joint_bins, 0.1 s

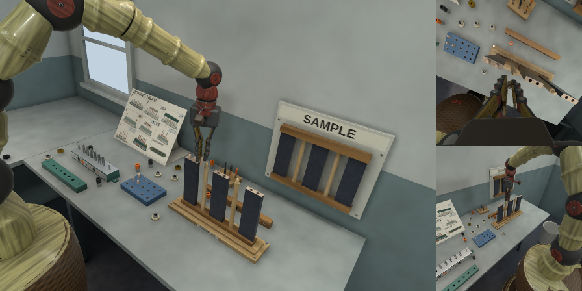R joints 30 14 22 86 0 59 -47, 545 -297 300, 0 1 -100, 29 -96 -1, 9. Torso joints 250. Base. Camera -219 -688 812, 80 35 -48, 44 -89 9

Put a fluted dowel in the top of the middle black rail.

134 135 125 119 128 132 122 12 128 128 128 128
